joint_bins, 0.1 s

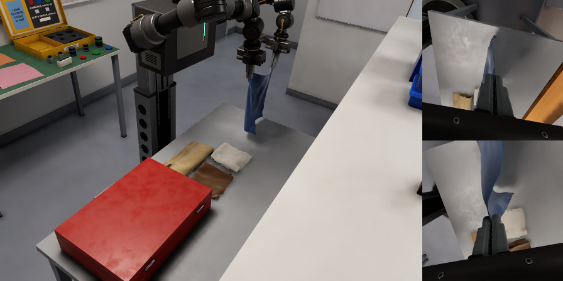R joints 121 4 -102 108 -61 25 107, 429 24 342, -1 14 -99, 100 5 0, 2. L joints 118 53 -105 131 -72 19 83, 415 273 305, 2 -22 -98, 100 5 0, 2. Torso joints 795. Base. Camera 1027 -1113 941, -45 66 -60, 80 60 7

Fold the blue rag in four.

126 127 127 131 128 125 130 1 136 121 120 131 128 130 133 5 128 128 128 128
